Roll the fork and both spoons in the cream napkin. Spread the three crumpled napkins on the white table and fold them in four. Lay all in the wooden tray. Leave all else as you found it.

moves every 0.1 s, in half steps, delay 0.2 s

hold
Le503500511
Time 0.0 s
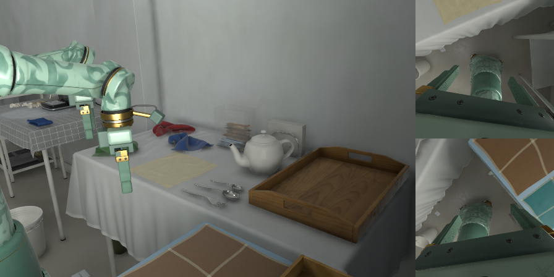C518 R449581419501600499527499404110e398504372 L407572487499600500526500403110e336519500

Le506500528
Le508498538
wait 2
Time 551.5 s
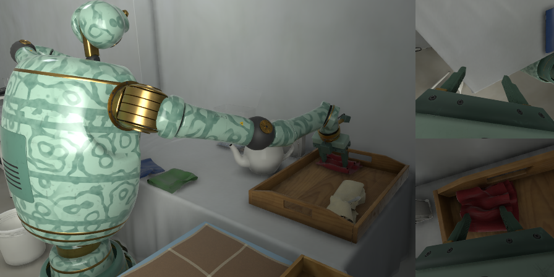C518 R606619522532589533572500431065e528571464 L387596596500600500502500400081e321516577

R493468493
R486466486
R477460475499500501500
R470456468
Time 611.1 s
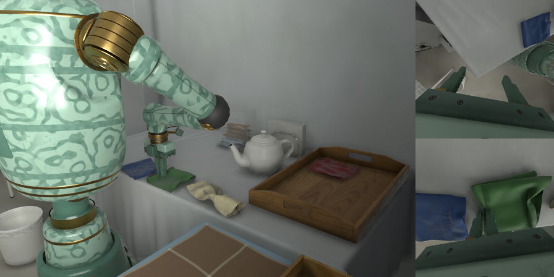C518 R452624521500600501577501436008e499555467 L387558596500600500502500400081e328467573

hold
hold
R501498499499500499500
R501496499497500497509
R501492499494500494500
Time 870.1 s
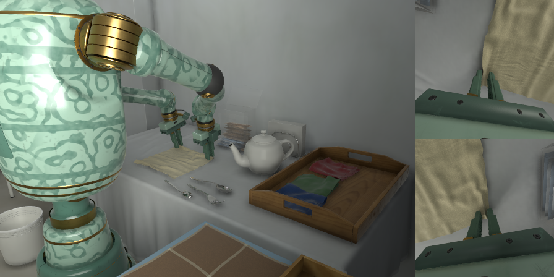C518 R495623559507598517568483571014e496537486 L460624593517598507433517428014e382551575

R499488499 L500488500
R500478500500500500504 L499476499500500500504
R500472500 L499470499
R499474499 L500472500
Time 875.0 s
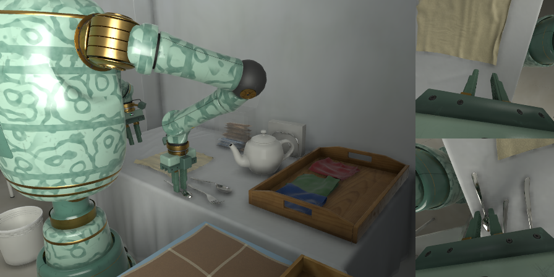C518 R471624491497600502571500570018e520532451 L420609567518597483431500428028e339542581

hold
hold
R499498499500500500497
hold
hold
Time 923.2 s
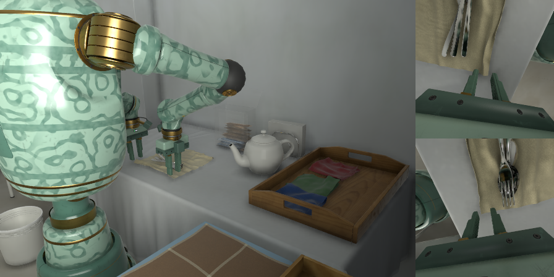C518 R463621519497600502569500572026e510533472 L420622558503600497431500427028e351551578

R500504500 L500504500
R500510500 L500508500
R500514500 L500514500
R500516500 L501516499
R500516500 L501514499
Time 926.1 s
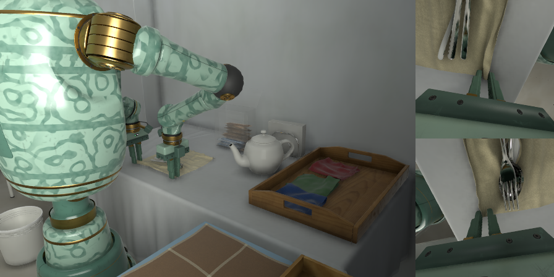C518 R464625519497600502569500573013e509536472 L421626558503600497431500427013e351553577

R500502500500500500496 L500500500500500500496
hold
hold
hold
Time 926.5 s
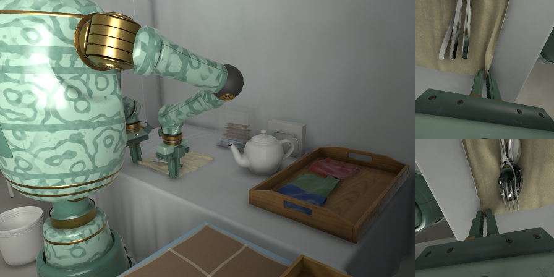C518 R464625519497600502569500573009e508536472 L421626558503600497431500427009e351553577

R499500499500500500497 L499500499499500501497
hold
R501502499500500500505
hold
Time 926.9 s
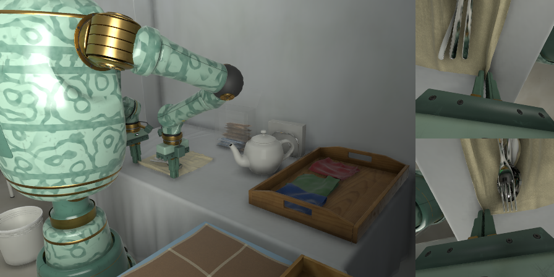C518 R463625519497600502569500573002e508536472 L421626558502600497431499427007e351553577

R500500500500500500497
hold
hold
hold
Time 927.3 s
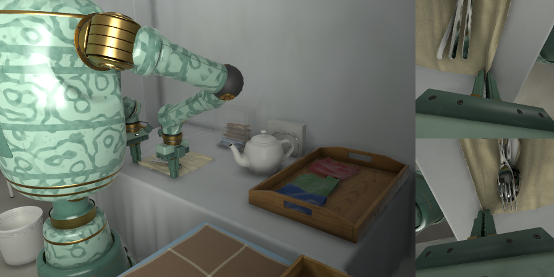C518 R463625519497600502569500573002e508536472 L421626558502600497431499427007e351553577

hold
hold
R500502497500500500505 L500500500500500500497
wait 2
R500502500500500500500
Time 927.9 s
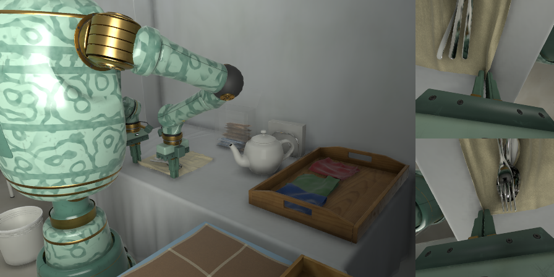C518 R463625519497600502569500573002e509536472 L421626558502600497431499427002e351553577

L500500500501500499497
hold
hold
R500496500500500500504 L500496500499500501504
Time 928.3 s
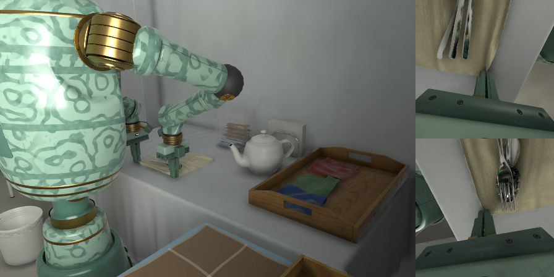C518 R463625519497600503569500573002e509536472 L421626558503600497431500427002e351553577

R503490500 L501490501
R506482503 L504484504
R506474506 L504478507
R506472506 L504476507
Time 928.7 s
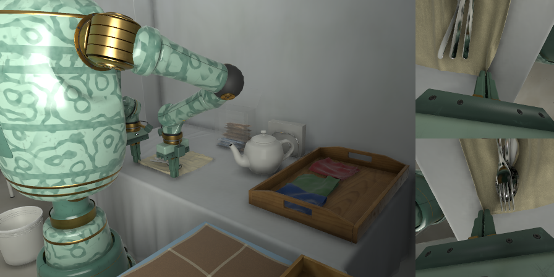C518 R464624519497600503569500573002e509536472 L421625558502600497431499427002e351552577

R507474507 L506478508
R509478508499500501500 L509480508500500503500
R510480507497500503500 L510480510497500503500
R510482507493500504500 L510482510494500506500
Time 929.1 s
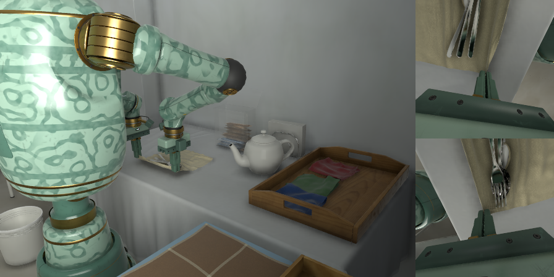C518 R465619521497600503569500573002e510532472 L422621560502600497431499427002e352550578

R512484511492500506500 L510484513493500507500
R512486511490500507500 L512488514493500507500
R512490511492500509500 L513490515492500509500
R513494512492500509500 L514494514492500509500
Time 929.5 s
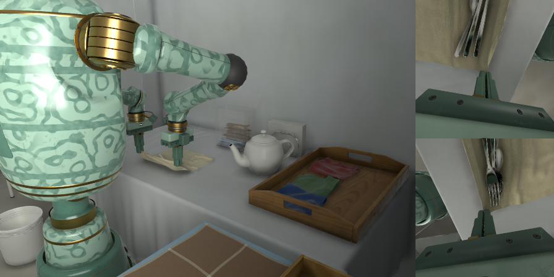C518 R467615523494600499569505573002e511529472 L424617562499600493431494428002e355548580

R513496512492500509500 L514498514492500509500
R514496514492500506500 L513500515493500507500
R512498514492500506500 L514500514493500507500
R510498513494500506500 L510500513494502506500
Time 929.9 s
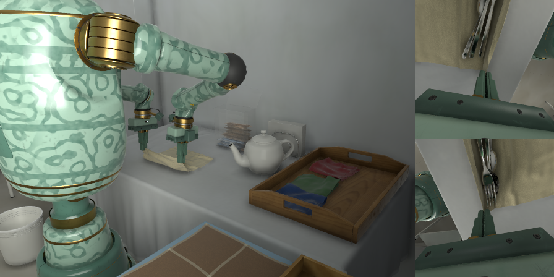C518 R470614525487599492568514572002e510529473 L427616565492599487432485428002e361547581

R509498508496500504500 L507500507496500504500
hold
L500500500500500500500
hold
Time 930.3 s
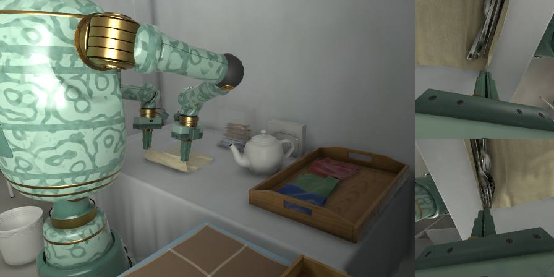C518 R472613528483598488567521571002e509530475 L430616568488598483432479429002e366547581

hold
R501500501499500501500 L501500501499500501500
R504500504497500503500 L504502504497500503500
R507502507496500504500 L507504507496500504500
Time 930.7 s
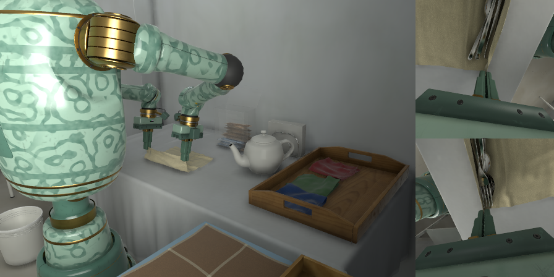C518 R473613528483598487567521571002e509530475 L430616568488598483432479429002e366547581

R509504508494500506500 L509504511496500504500
R510504510496500504500 L509506511496500504500
R510504510496500504500 L510506510496500504500
R509506508 L509508508496500504500
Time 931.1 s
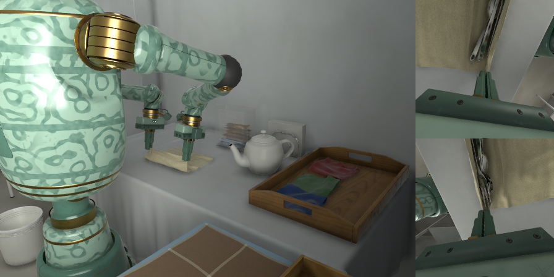C518 R474614529480597484566525570002e508531477 L431617569485597480433475430002e369547581

R509510508497500503500 L507510507497500503500
R511512508497500503500 L506512508497500503500
R510512507 L506512508
R507510507499500501500 L506508506499500501500
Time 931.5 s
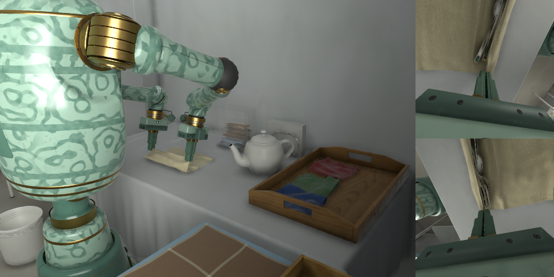C518 R476615532477596482566529570002e505533478 L433619571482596477434471431002e373548580

R504508504 L503506503
R501504501
hold
hold
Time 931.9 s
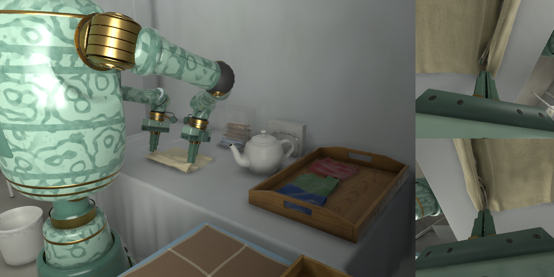C518 R478618533475595481565531569002e503535480 L435621573481595475434469431002e376549579

R501502501 L499502501
R504506501 L500506503
R504512501 L504508504
R506516503 L504510504
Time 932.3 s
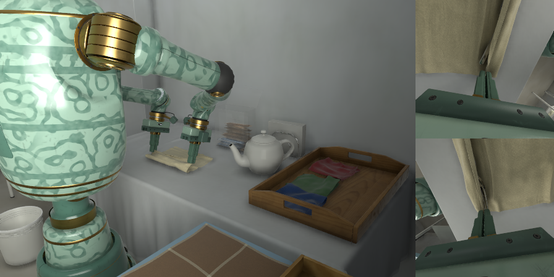C518 R478618533476595481565531569002e503535480 L435621573481595475434469431002e376549578

R504514504 L503508506
R503510503499500499500 L502506504
L501504501
R501502499
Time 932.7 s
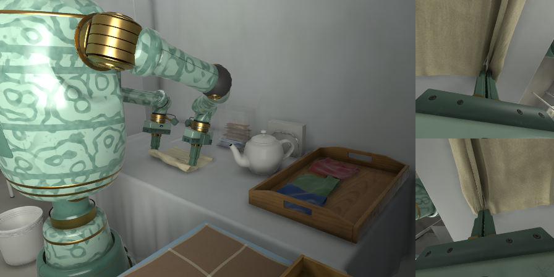C518 R479621534475595481565531569002e501537481 L436623574481595475434469431002e377550577

hold
hold
R500500497500500500510 L499498501500500500510
R501500499500500500506 L499498501500500500506
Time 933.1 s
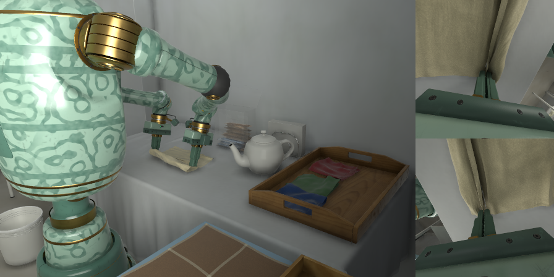C518 R479622534476595480565531569002e500537481 L436624574481595475434469431002e378550577

hold
R499498501 L501498499
R499498501500498500506 L501500499500500500504
L503500500
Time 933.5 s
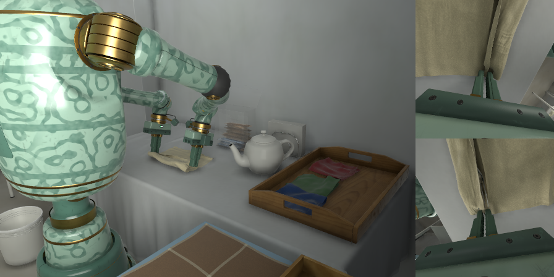C518 R480622534476595480565531569006e500538481 L436624574481595475434469431007e378550577

R501500501500500500504 L503500503500500500505
R504500504 L503498503
R504498504 L504498504
R504498504 L506498506
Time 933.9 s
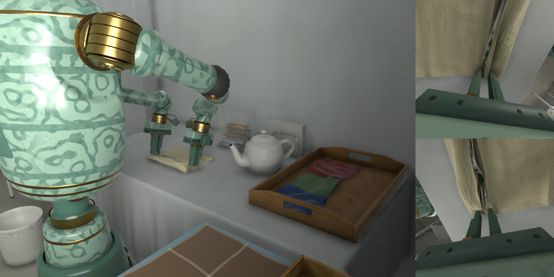C518 R480622535476595480565531569016e500538481 L436624574481595475434469431016e378550577

R507498507 L507498507
R509498508 L509496508
R507498510500500500504 L510494510500500500503
R507492510503500497500 L509488511503500497500
